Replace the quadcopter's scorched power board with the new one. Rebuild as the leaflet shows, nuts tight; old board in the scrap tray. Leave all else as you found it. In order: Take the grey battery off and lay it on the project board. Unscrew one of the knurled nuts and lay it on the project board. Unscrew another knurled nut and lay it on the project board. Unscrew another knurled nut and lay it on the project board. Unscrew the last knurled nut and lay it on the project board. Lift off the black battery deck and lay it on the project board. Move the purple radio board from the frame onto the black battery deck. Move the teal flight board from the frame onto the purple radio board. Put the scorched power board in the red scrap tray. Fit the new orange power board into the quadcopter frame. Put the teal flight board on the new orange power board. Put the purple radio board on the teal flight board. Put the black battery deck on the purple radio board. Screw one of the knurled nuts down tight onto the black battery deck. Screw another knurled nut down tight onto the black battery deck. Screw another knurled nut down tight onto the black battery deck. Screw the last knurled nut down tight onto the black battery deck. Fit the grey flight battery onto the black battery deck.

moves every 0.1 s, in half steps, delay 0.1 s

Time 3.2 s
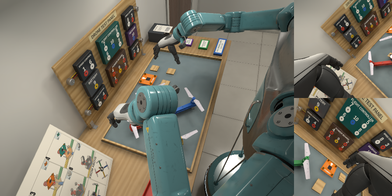C549 R509650437500600500412500547096t515488623i521606624m504606625e589626463 L478627328500600500588500453096t515512623i521394624m504394625e514614254

hold
B500504500
B498516501
B496530502
B495543502
B495552502
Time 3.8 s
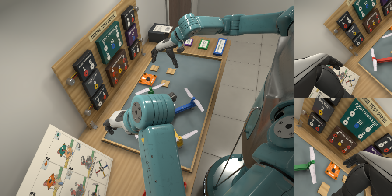C549 R504650425500600500412500547096t515488623i521606624m504606625e584626452 L474627316500600500588500453096t515512623i521394624m504394625e510614242

B494556502
B494555503
B494549503
B496539502
B497526501
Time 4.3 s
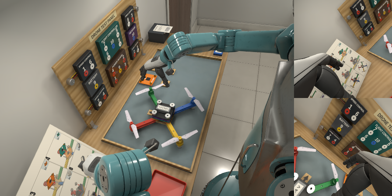C549 R493650399500600500411500546096t515488623i521606624m504606625e574626429 L464627289500600500589500454096t515512623i521394624m504394625e502614219

B499511500
hold
hold
hold
hold
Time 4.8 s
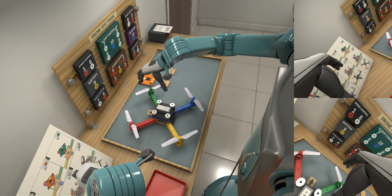C549 R492650396500600500411500546096t515488623i521606624m504606625e571626422 L463627286500600500589500454096t515512623i521394624m504394625e499614212

hold
hold
hold
hold
hold
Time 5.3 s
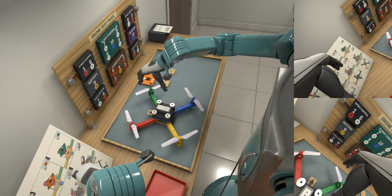C549 R491650395500600500411500546096t515488623i522605624m504606625e571626422 L463627286500600500589500454096t515512623i521394624m504394625e499614212

Ri501500500
Rm501500500
Ri502500500m502500500
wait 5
Lt502499500i500499499
Lt527482502i501494497m500494499
Lt554452492i503477488m500480496
Lt558423473i504470481m500466487
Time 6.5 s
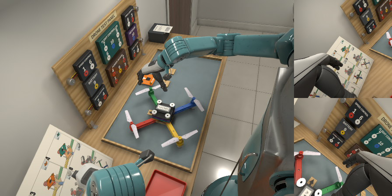C549 R491650395500600500411500546096t515488623i523606624m506606625e571626422 L463627286500600500589500454095t541497625i522387621m504387625e499614212

Lt528409455i504472479m500465484
Lt491424457m500476485
hold
Lt488485491i501500500m500496495
Lt493501503i495518515m500513509
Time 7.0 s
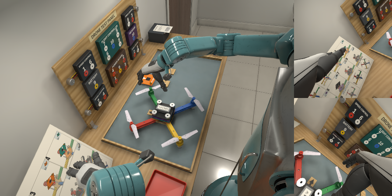C549 R491650395500600500411500546096t515488623i523606624m506606625e571626422 L463627286500600500589500454029t561399576i526360600m504351607e499614212

Lt494517511i491549527m500557519
Lt483531513i491577524m501596495
Lt473543505i496574510m502588461
Lt470540495i499546500m502551453
Lt477529492i501517497
